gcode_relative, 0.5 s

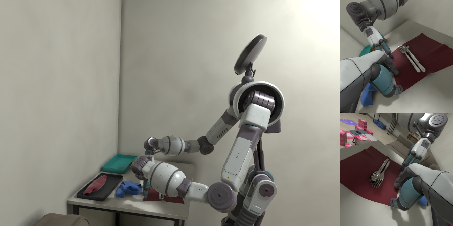R 600 -13 30, 0 2 -100, -12 99 2, 40, tips 22 28 153, 30 88 154, 6 88 154. L 579 153 31, 1 -5 -100, -15 99 -5, 40, tips 21 -28 153, 30 -88 154, 6 -88 154. Base. Camera 266 1400 704, 16 -98 -14, -98 -17 6

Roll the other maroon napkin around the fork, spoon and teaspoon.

T1 G91 G1 X0.3 Y-0.1 Z-13.2 A0.0 B0.0 C0.0 S39.8
T2 G91 G1 X0.2 Y-0.1 Z-13.3 A0.0 B0.0 C0.0 S39.9
